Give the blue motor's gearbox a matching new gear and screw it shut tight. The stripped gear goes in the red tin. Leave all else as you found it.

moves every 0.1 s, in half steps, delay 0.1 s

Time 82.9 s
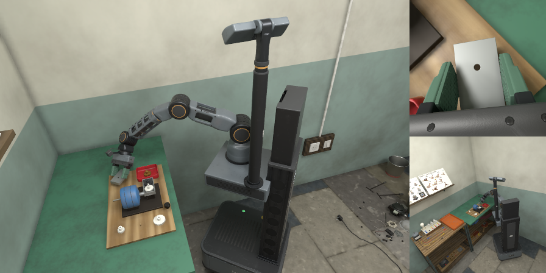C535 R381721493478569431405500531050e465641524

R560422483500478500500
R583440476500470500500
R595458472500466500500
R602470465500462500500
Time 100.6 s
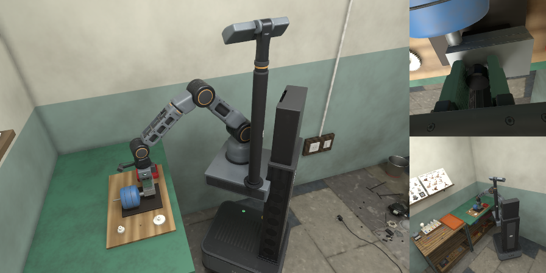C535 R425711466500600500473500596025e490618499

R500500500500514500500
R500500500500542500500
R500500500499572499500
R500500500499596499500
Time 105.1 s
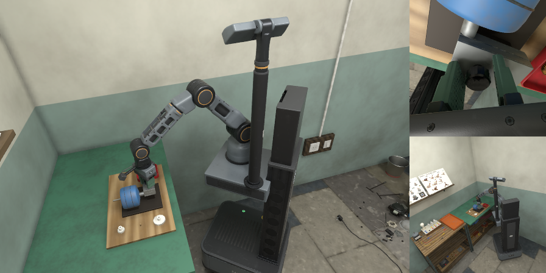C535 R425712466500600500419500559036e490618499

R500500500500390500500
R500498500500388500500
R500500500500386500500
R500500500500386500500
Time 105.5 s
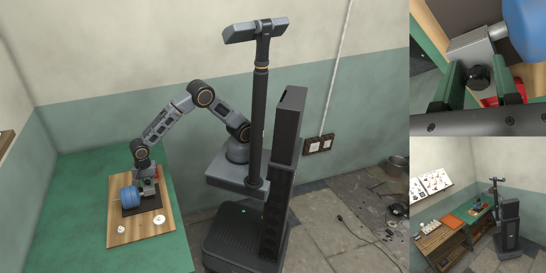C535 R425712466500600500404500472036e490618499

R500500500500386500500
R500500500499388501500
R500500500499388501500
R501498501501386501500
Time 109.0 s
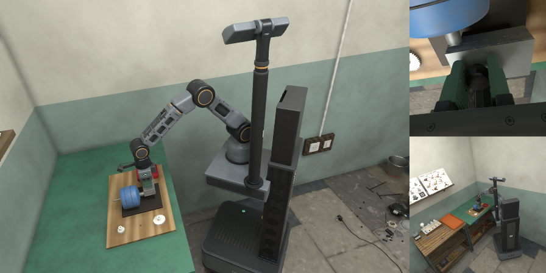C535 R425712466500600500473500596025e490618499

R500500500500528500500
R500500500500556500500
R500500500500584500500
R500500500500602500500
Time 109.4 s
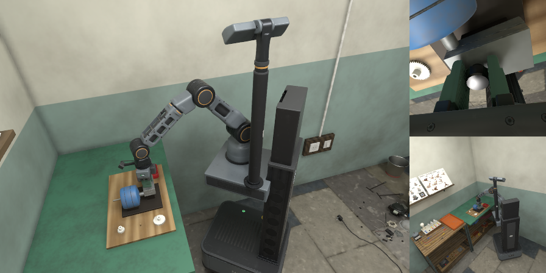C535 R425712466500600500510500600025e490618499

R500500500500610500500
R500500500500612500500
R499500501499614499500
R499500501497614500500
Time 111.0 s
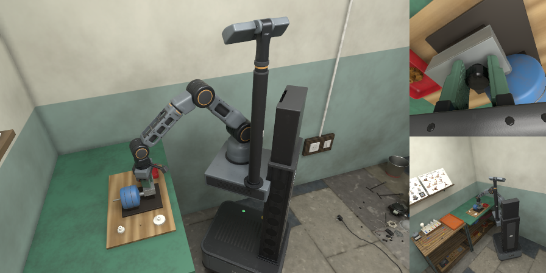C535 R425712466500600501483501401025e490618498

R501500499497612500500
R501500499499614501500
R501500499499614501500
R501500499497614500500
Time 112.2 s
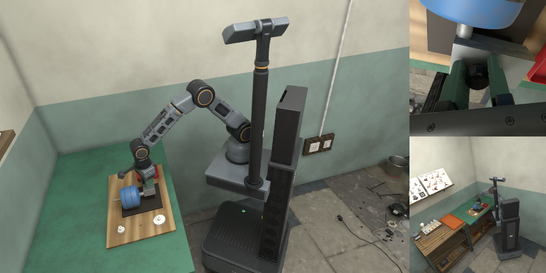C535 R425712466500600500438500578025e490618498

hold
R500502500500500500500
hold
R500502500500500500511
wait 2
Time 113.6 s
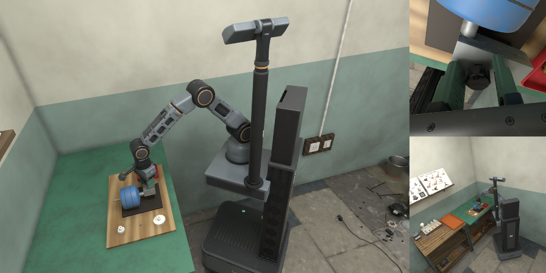C535 R425712466500600500414500551036e490618499

R499500501500390500500
R500500500500388500500
R500500500500386500500
R501500499500386500500
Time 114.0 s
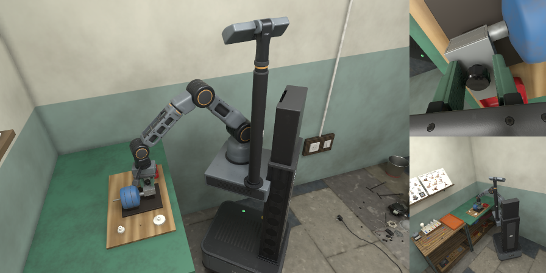C535 R425712466500600500404500472036e490618499

R500500500500388500500
R500500500500388500500
R500498500501386501500
R500500500501386501500
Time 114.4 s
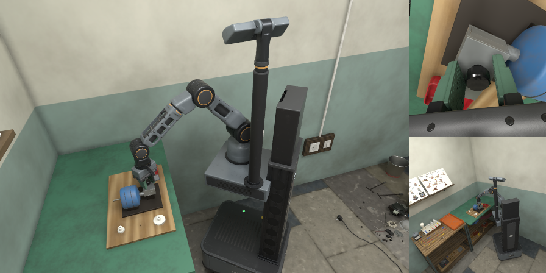C535 R425712466500600500456500410036e490618498

R500500500500386500500
R500500500500388500500
R500500500500388500500
R501500501500386500500
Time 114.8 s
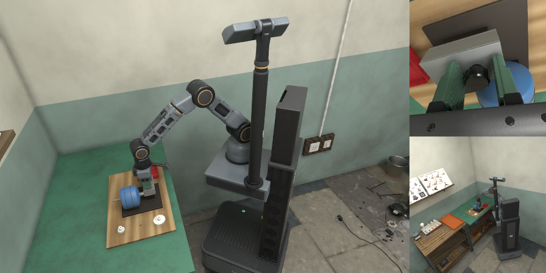C535 R425712465500600500537500407036e490618498

R500500500500388500500
R499498501500386500500
R500498500500388500500
R500500500500388500500
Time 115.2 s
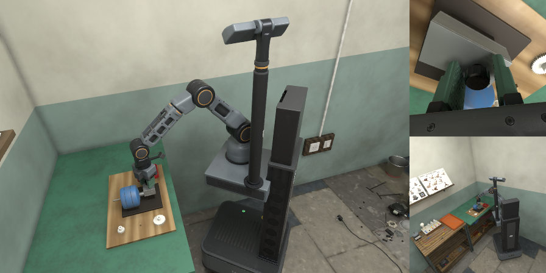C535 R425712466500600500593500465036e490618499

R500500500501386501500
R500500500501388501500
R500500500500388500500
R500500500500388500500
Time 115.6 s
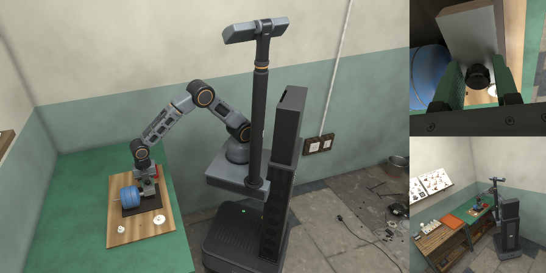C535 R425712466500600500589500545036e490618498

R500500500500386500500
R501498501500386500500
R500498500500386500500
R500500500499392501500
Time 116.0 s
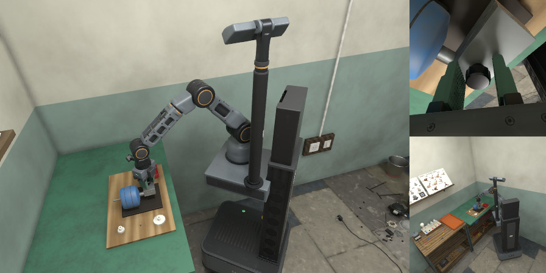C535 R425712466500600500527500596036e490618498

R500500500499406501500
R500500503500426500500
R499500501500458500500
R500500500
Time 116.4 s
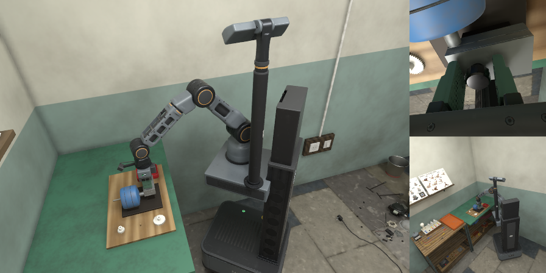C535 R425712466500600500473500596036e490618499

R500500500500498500500
hold
R500500500500500500464
hold
hold
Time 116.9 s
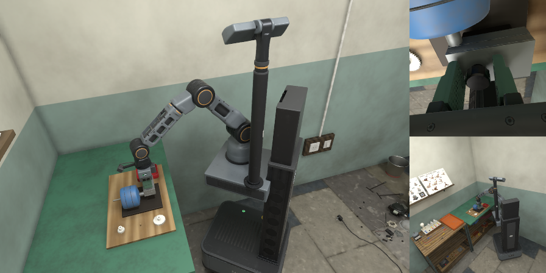C535 R425712466500600500472500596036e490618499

hold
hold
hold
R500500500500506500500
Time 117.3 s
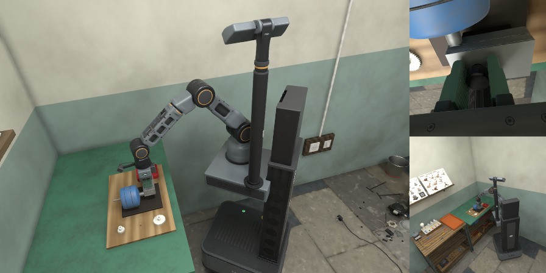C535 R425712466500600500472500596025e490618499

R500500500500528500500
R500500500500556500500
R500500500500584500500
R500500500500602500500
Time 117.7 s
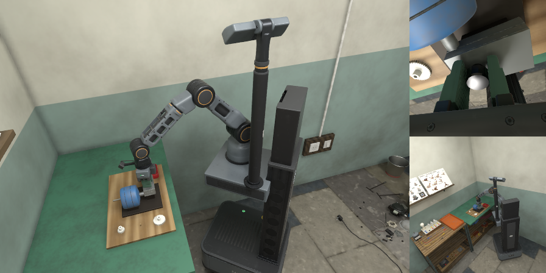C535 R425712466500600500510500600025e490618499

R500500500500610500500
R500500500499612499500
R500500500499614499500
R500500500499614499500
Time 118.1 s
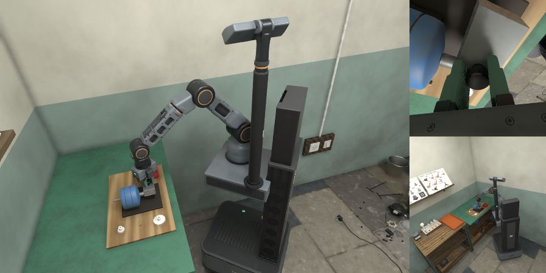C535 R425712466500600500579500561025e490618498

R500500500499614499500
R500500500499614499500
R500502500500612500500
R500502500500612500500
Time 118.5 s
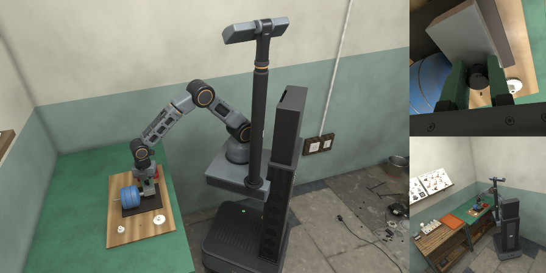C535 R425712466500600500600500492025e490618499

R500502500500614500500
R500502500500614500500
R500502500499612501500
R500502500497612500500
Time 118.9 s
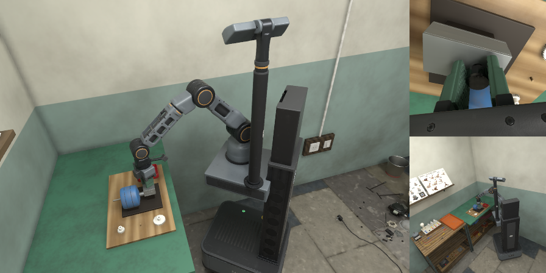C535 R425712466500600501561500421025e490618498

R500502500499612499500
R500502500499614499500
R500502500499614499500
R500502500499612499500
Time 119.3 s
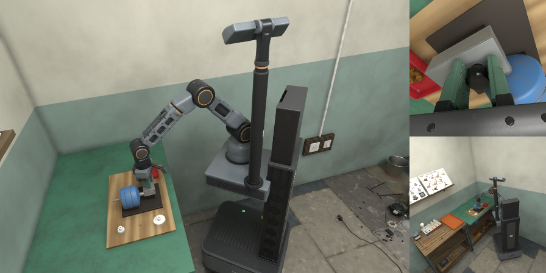C535 R425712466500600501473501404025e490618498

R500502500497612500500
R500502500497614500500
R500502500497614500500
R500502500499614501500
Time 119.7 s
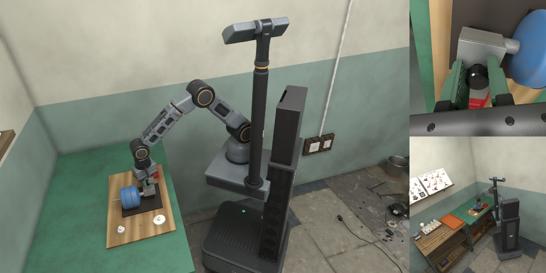C535 R425712466500600500411500455025e490618498

R500502500499612501500
R500502500499612501500
R500502500499612501500
R500502500499610501500
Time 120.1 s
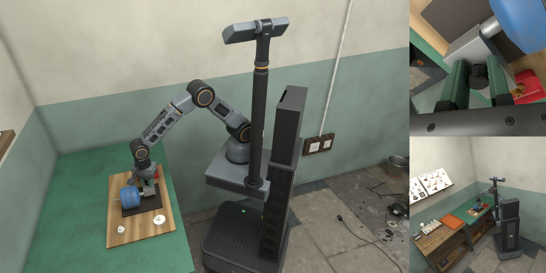C535 R425712466500600500406500535025e490618498

R500502500499596501500
R500502500500574500500
R500502500500542500500
hold
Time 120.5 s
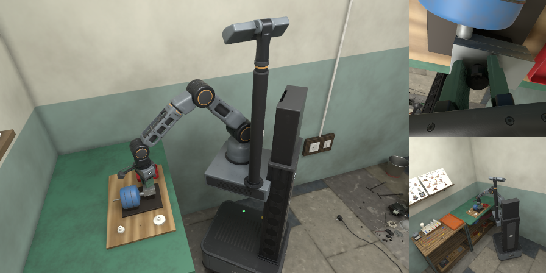C535 R425712466500600500438500578025e490618498

hold
hold
R500502500500500500511
hold
hold
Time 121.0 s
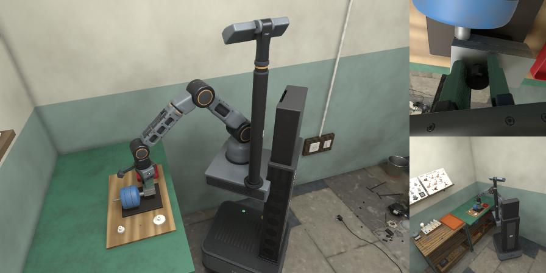C535 R425712466500600500439500579029e490618498

hold
hold
hold
R500500500500484500500
R500500500500458500500
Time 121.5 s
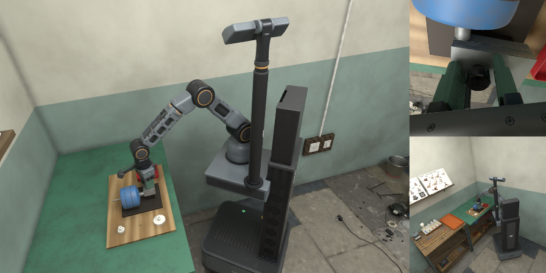C535 R425712466500600500436500576036e489618498

R500500500500430500500
R500500500500406500500
R500498500500392500500
R500498500500388500500
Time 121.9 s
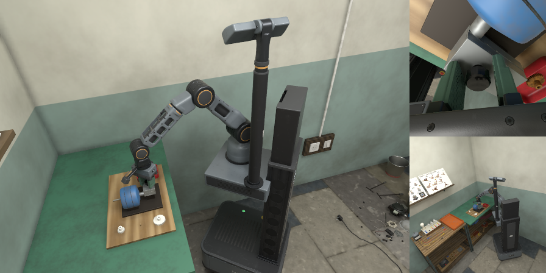C535 R425712466500600500406500533036e489618498

R499500501500388500500
R500500503500386500500
R501500501500386500500
R500500500500388500500
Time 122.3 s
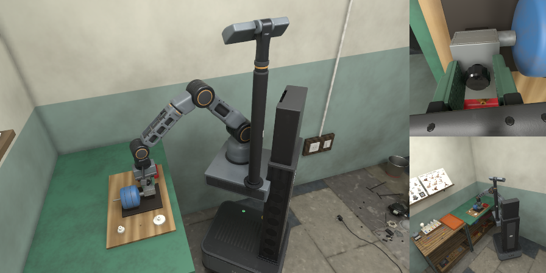C535 R425712466500600500417500444036e490618499

R501500499500388500500
R500500500500386500500
R500498500500388500500
R500500500500386500500
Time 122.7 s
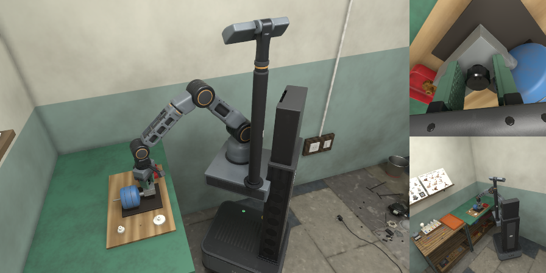C535 R425712466500600500485500401036e490618498

R500500500500386500500
R500500500500386500500
R500500500500388500500
R500500500499388501500
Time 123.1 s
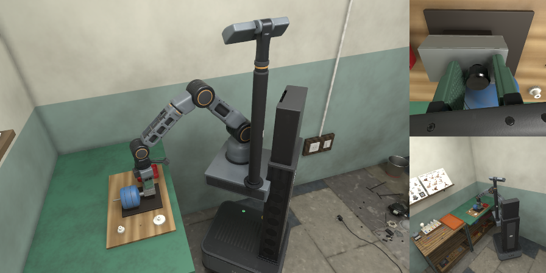C535 R425712466501600500564500423036e489618498

R500500500499388501500
R500498500501386501500
R500500500501386501500
R500500500500388500500
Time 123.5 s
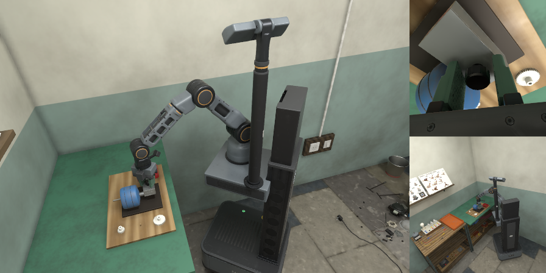C535 R425712466500600500599500485036e490618499

R501500501500386500500
R500500500501386501500
R500500500501386501500
R500500500500388500500
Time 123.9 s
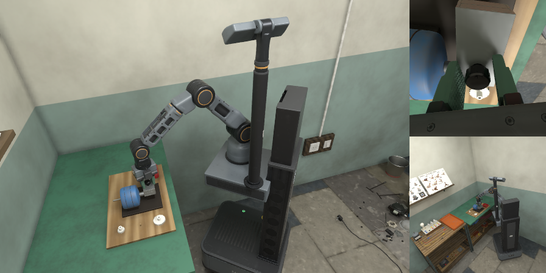C535 R425712466500600500571500571036e490618498

R500500500500388500500
R500498500500386500500
R500498500500396500500
R500500500500414500500
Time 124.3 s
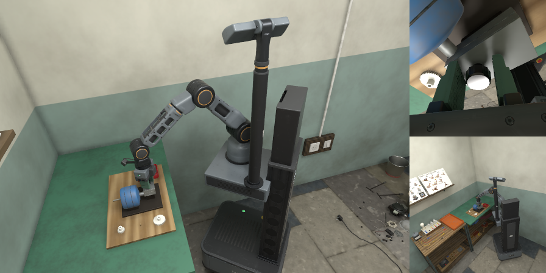C535 R425712465500600500498500600036e490618498

R499500501500442500500
R500500500500474500500
hold
hold
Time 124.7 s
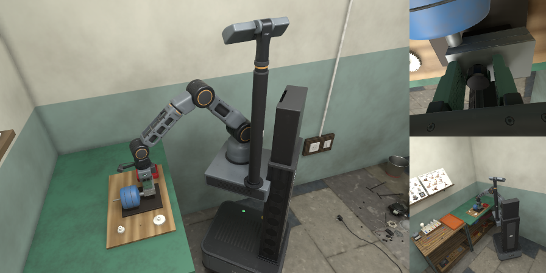C535 R425712465500600500472500596036e490618498

hold
R499500501500500500464
hold
hold
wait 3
